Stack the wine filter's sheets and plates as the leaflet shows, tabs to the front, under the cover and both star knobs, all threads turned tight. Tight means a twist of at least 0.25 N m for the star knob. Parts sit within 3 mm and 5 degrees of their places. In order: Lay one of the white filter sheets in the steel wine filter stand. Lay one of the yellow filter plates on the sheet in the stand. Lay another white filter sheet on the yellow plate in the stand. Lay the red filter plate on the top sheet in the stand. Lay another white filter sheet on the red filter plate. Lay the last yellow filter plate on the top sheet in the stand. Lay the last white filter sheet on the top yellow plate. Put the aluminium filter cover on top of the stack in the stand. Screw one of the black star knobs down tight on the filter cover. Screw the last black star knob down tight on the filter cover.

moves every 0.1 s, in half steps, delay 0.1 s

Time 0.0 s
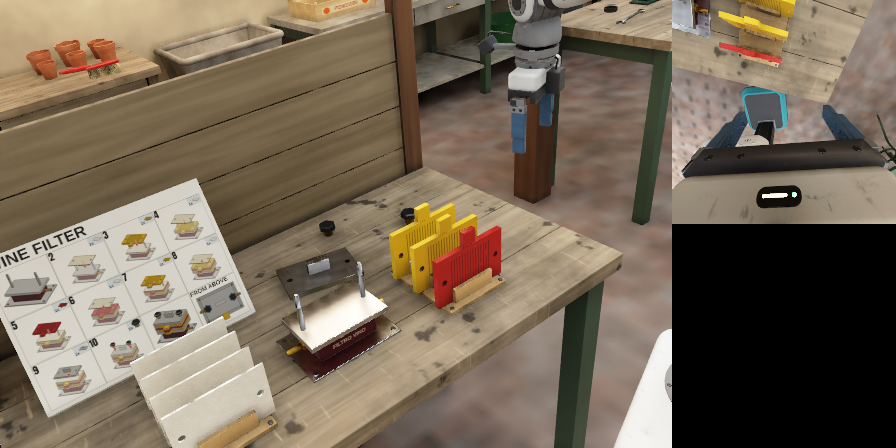C531 R572613491500600501560500580110e603529407

hold
R500494500
R500480500e500482500
R500462500e500464500
R500450500e500452500
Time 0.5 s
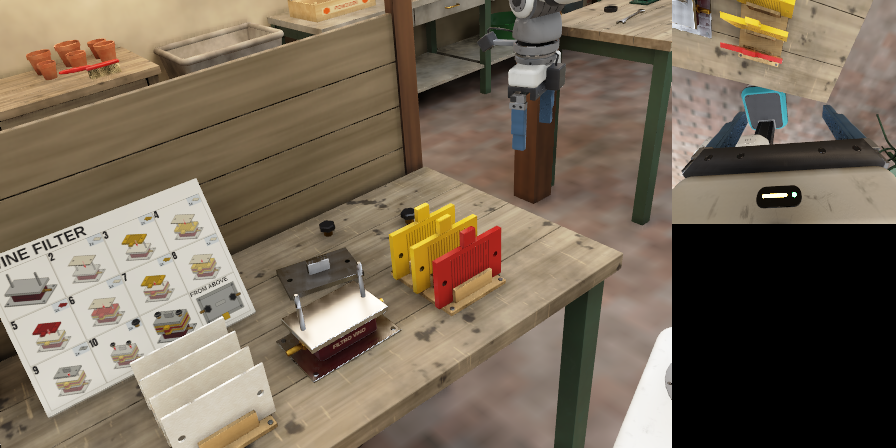C531 R572611491500600501560500580110e603528407

R500452500e500454500
R500458500e500456500
R500472500e499464503
hold
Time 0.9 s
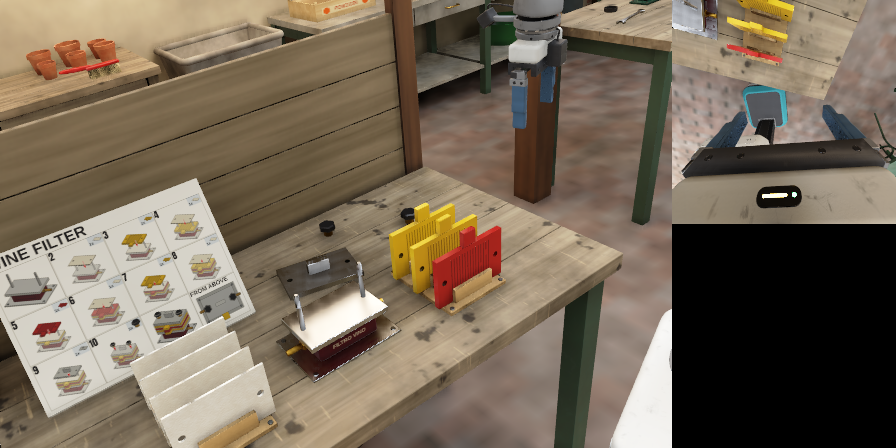C531 R572601491500600501560500580110e603518407

hold
hold
hold
hold
hold
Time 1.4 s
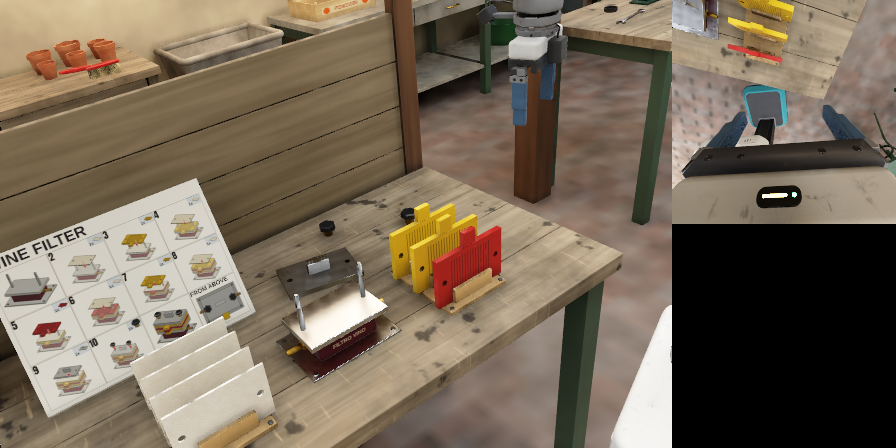C531 R572601491500600501560500580110e603516407

R500500500 B500500504
B500500511
B500500522
R499500498 B500500535
B500500547
B500500558
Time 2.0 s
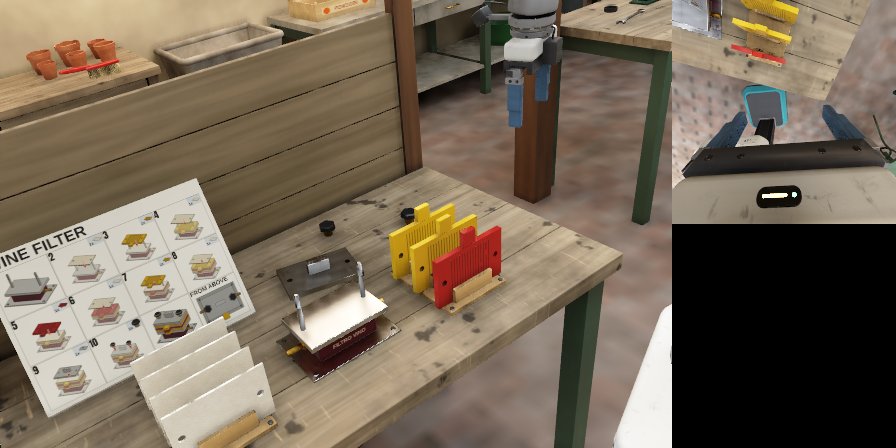C531 R568601489500600501557500582110e603516406

B500501569
R497500499 B500501581
B501502593
B501502601
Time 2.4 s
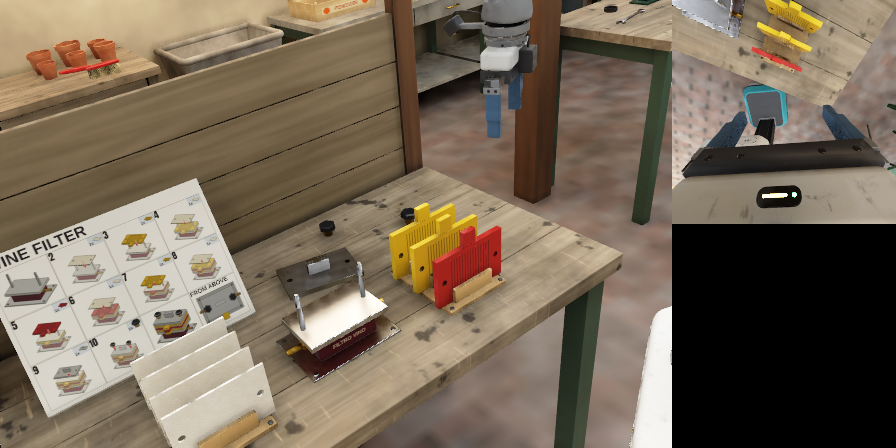C531 R556601482500600501547500588110e600516404

B501502608
R500500500500498500500 B500503616
B501505620
B499504624
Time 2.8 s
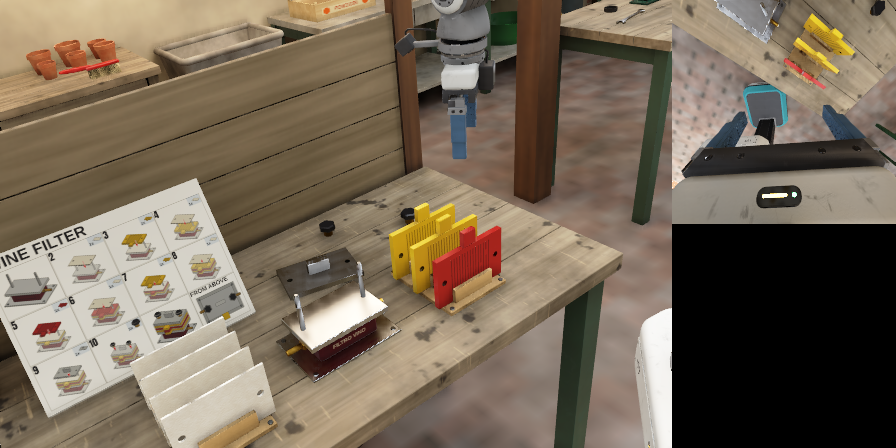C531 R536601467499600500528500596110e595516399

B497503628
B500508623
B503512612
B499505603
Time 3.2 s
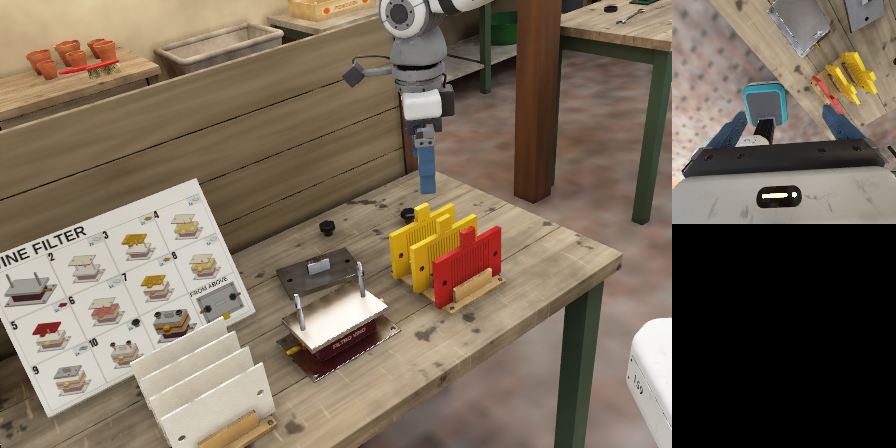C531 R516600441499600500500500600110e590516391

B499507604
B501513590
B499511588
B497509586
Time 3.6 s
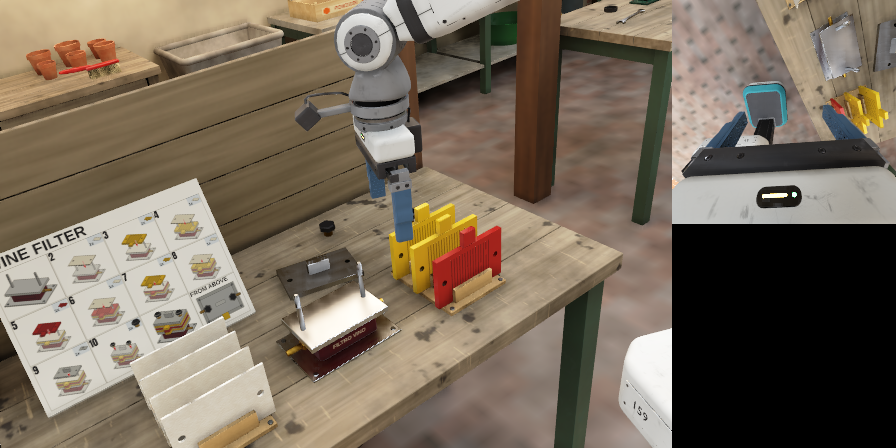C531 R503601413499600500477500597110e587516384

R509496518 B499514575
B498515565
B495513559
R506498515498502501500 B495514554
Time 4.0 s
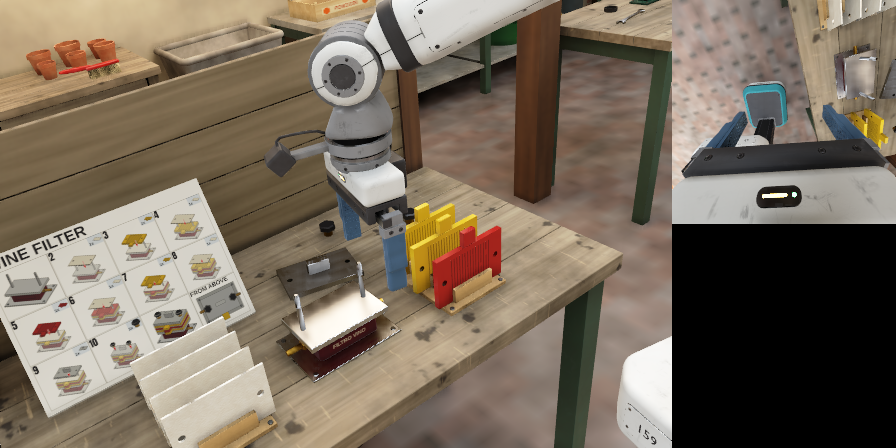C531 R497601391500600501460499592110e586516379

B497517540
R497502490 B497517531
B497516522
B501517512
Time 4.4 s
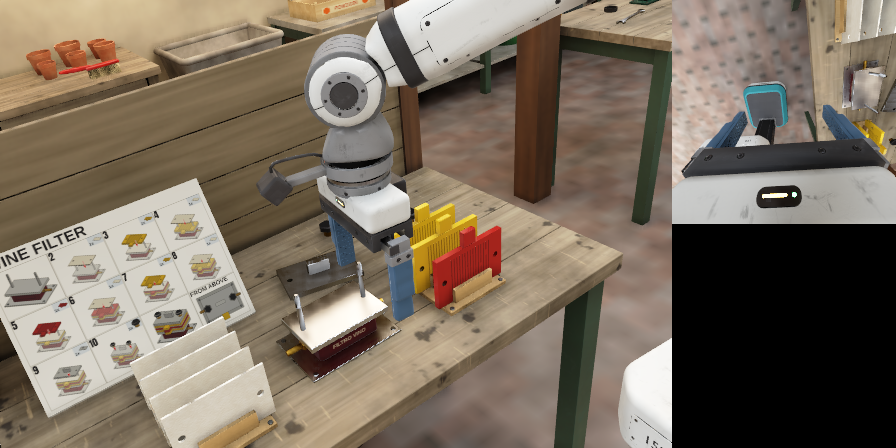C531 R497601381499600500452499588110e586516376

B509518506
R497502495 B519517500
B529516490
R496502505 B537515484
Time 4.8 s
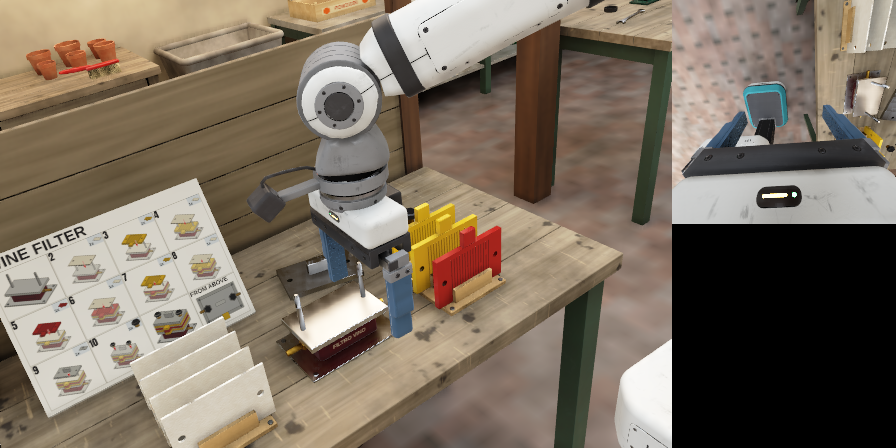C531 R494601374499600500448499585110e583516372

B543514482
R496500497 B547513482
B548513481
B547512481
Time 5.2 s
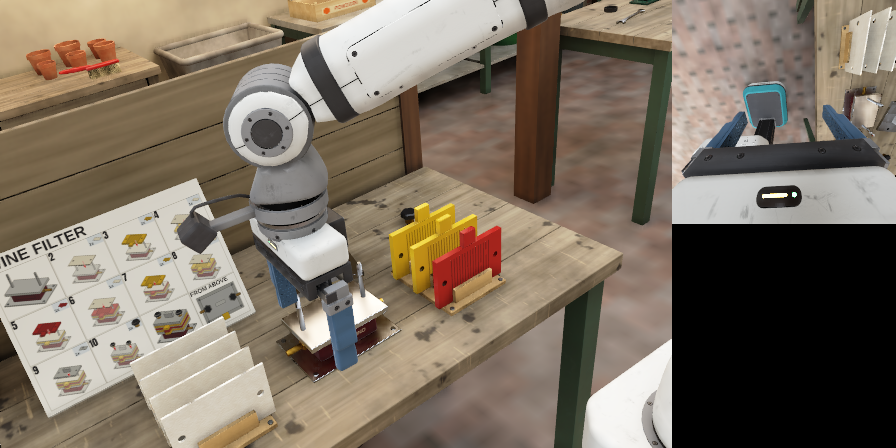C531 R479601365499600500448500585110e568516363

B544511481
B539511481
B531511481
B522510481
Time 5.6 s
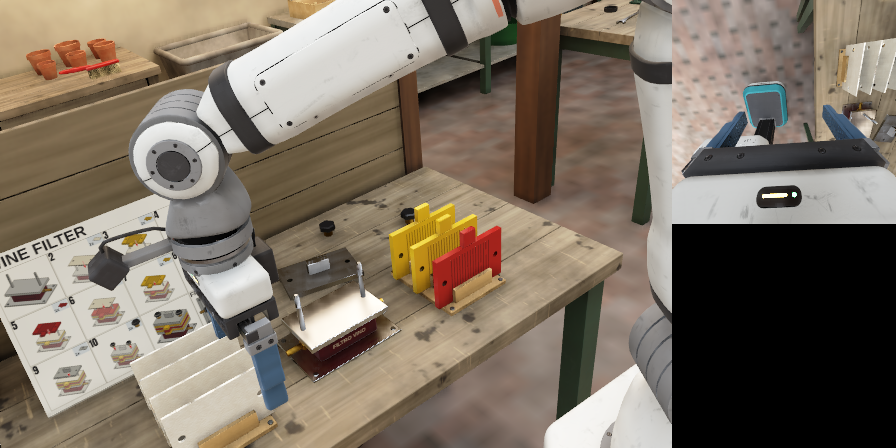C531 R463601355499600500448500585110e553516354

B512510480
hold
hold
hold
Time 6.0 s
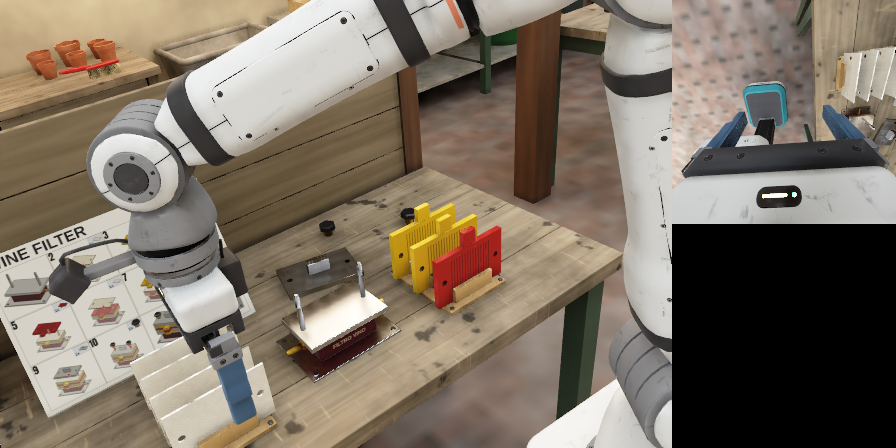C531 R458601354499600500449500586110e548516351

hold
hold
hold
hold
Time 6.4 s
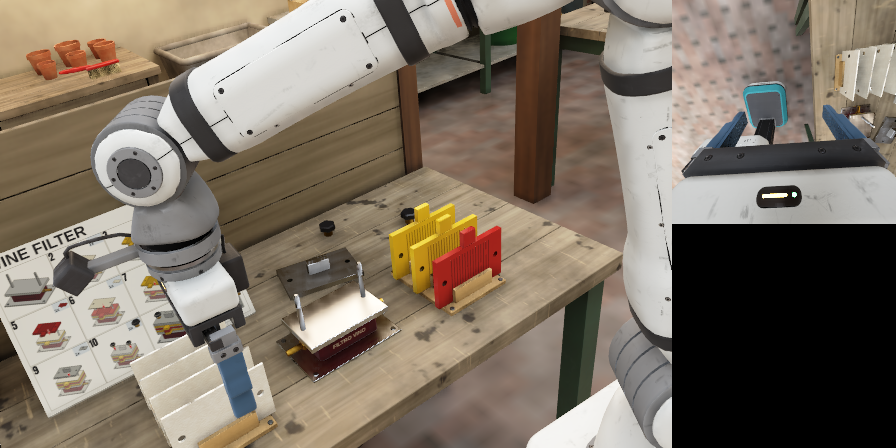C531 R458601355499600500450500587110e548516352

hold
R496508509500500500460 B500500500
R491520521499500498460
R481538542500500496460
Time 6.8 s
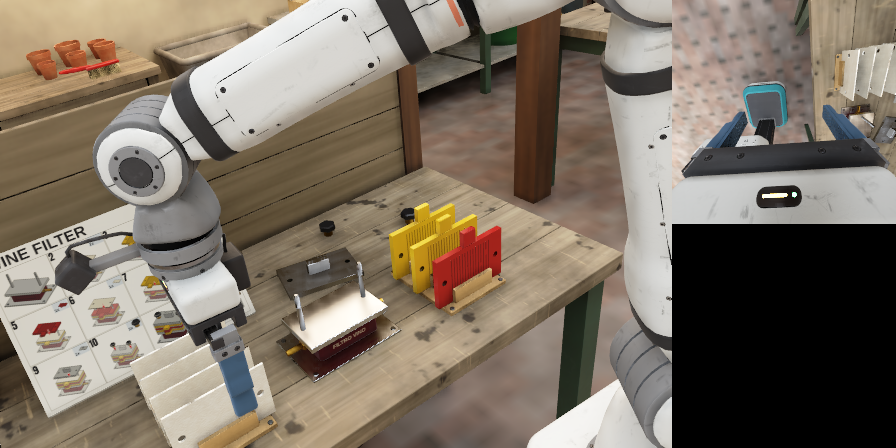C531 R458601356499600500450500587107e548516352

R472554558500502496460
R468566572500502496460
R465570575498500496460
R464570576499498498460
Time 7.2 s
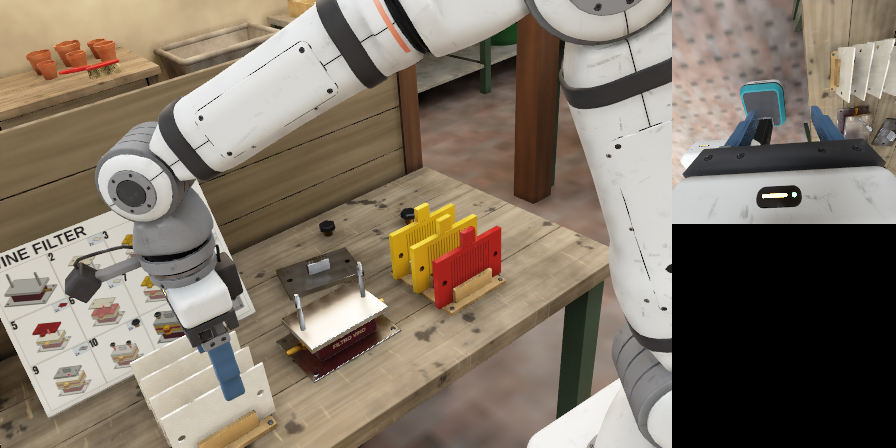C531 R453611367502600499451502587071e538519355

R464570576499498498464
R464570576
R464572576500498500500
R464572576501496502500
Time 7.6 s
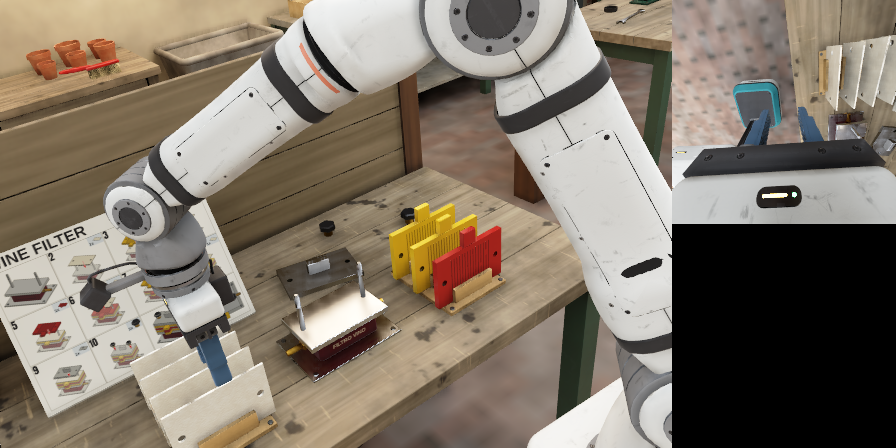C531 R446625382504600498450504586035e524525362

R464570576502496504500
R462570577502496504500
R464570576502496504500
R466564568503494505500
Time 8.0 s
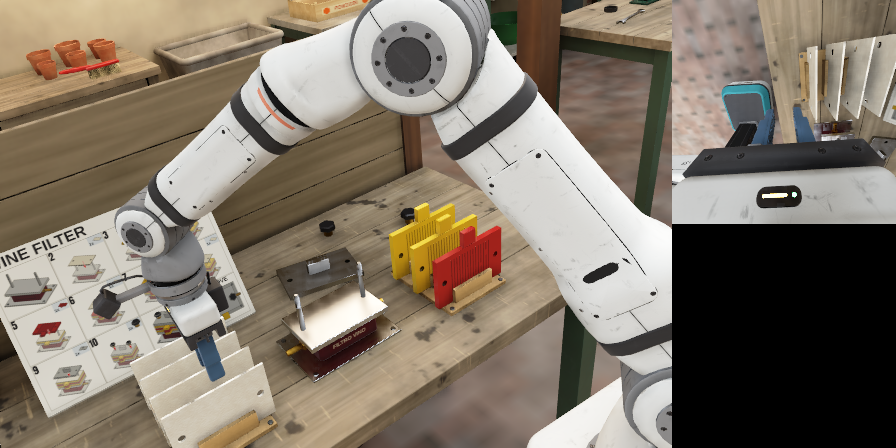C531 R439640397503600499448503585026e512534371

R471552556
R481534540502498504500
R488522524502498504500
R495510512
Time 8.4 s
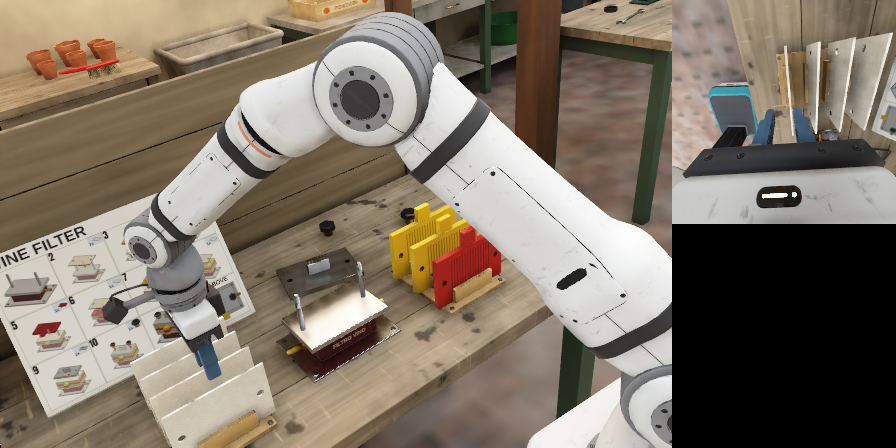C531 R433651409501600499445501584026e504543379

hold
hold
hold
R496524497
R494548497500498500500
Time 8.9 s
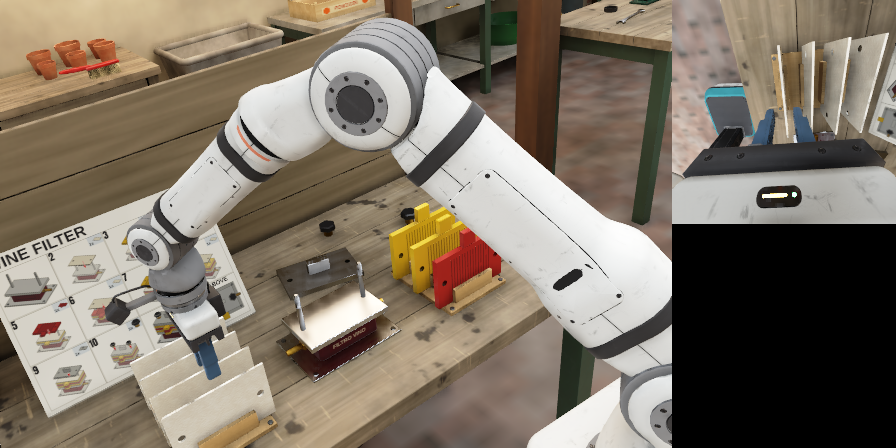C531 R432652411500600500445500583026e504543379

R494562497
R497554499
R502538499
R502524499
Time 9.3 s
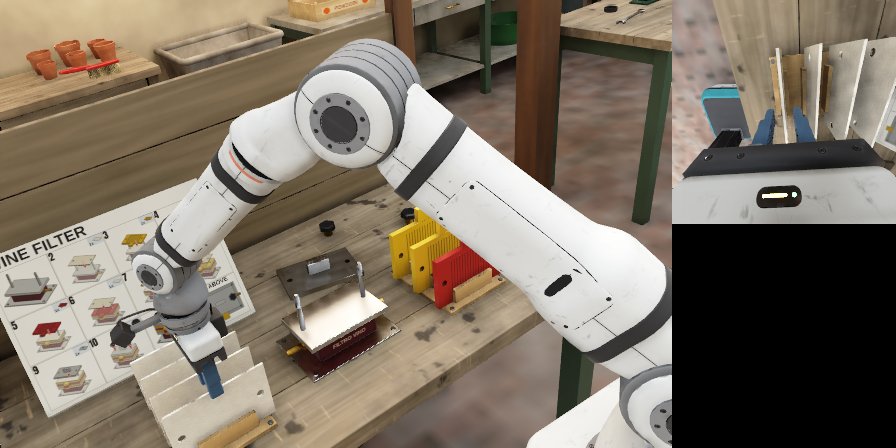C531 R431663410500600500444500583026e499548381

R500512500
hold
hold
R500498500501500502474
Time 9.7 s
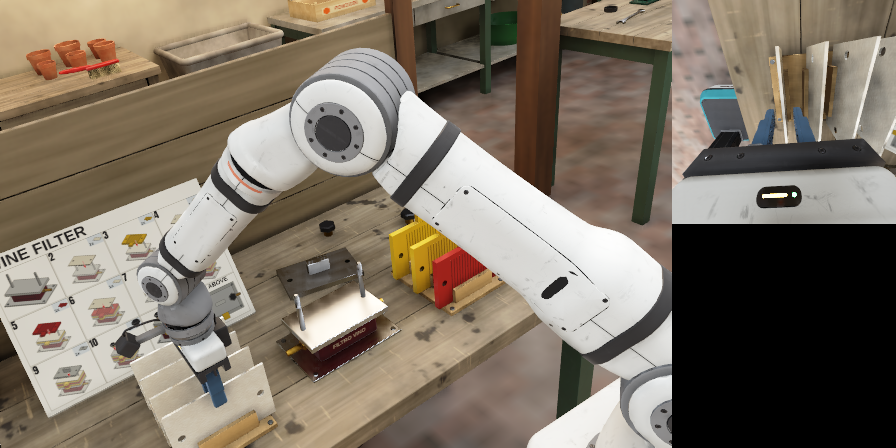C531 R431666410500600500444500583026e498550381

hold
hold
hold
hold
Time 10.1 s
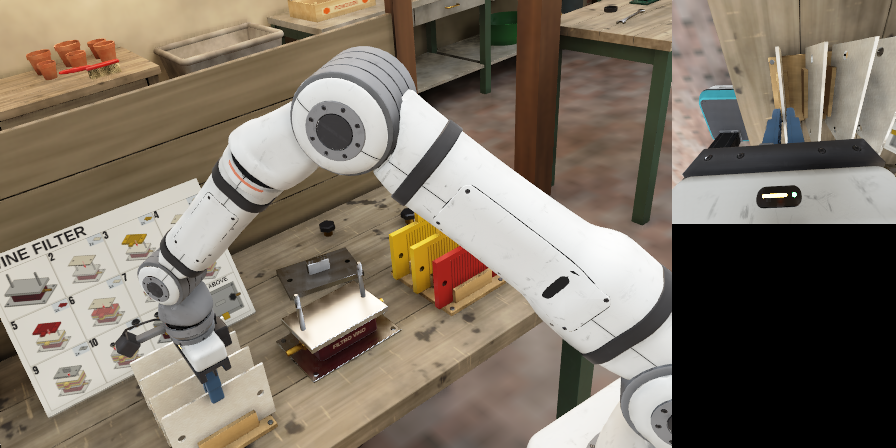C531 R431666410499600501444499583004e498550381

hold
R500498500
R500484500
R500464500
R505436504499500503500
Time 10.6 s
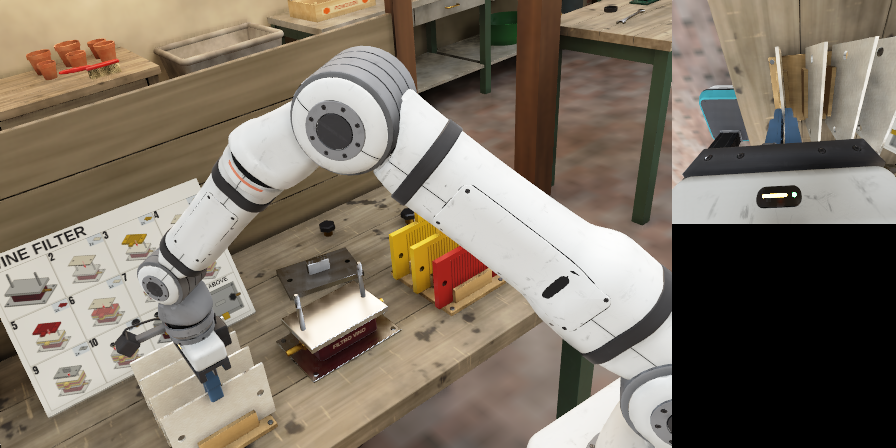C531 R431665410499600501444499583003e499549381

R512414510501502506500
R527404522507504517500
R543408534511506526500
R552414542514506531500
